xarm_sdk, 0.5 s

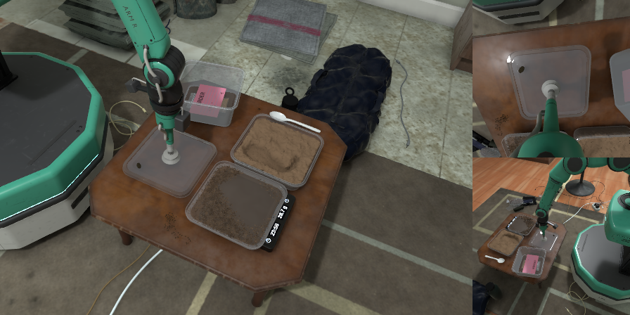R 483 87 254, 0 0 -100, 3 100 0, 0. Camera 817 -417 986, -20 61 -77, 91 40 8
arm.set_servo_cartesian([483.5, 87.4, 253.7, -179.9, -0.1, 178.3])
arm.set_gripper_position(0)

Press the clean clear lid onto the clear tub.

arm.set_servo_cartesian([484.2, 87.4, 261.8, -179.9, 0.0, 178.3])
